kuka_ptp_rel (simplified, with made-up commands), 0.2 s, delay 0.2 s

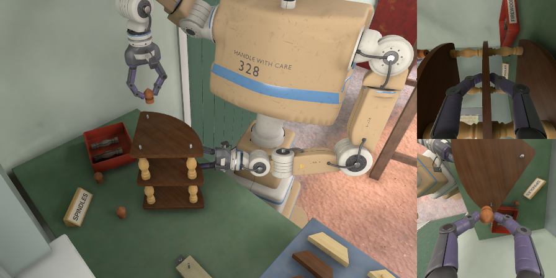R joints 148 40 -120 124 -75 40 -158, 306 -284 346, -1 0 -100, 82 -57 -1, 21, tips 0 -18 146, 0 19 146. L joints 17 6 -72 85 3 5 17, 303 -180 137, 36 -93 1, 0 -1 -100, 6, tips 0 11 145, 0 -11 146. Torso joints 512. Base. Camera 870 202 802, -67 -35 -66, -46 89 0

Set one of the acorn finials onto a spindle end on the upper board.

R: PTP_REL {A1 -0.04, A2 0.07, A3 0.00, A4 0.14, A5 0.03, A6 -0.09, A7 0.08}
R: GRIP(5.7)
L: GRIP(0.0)
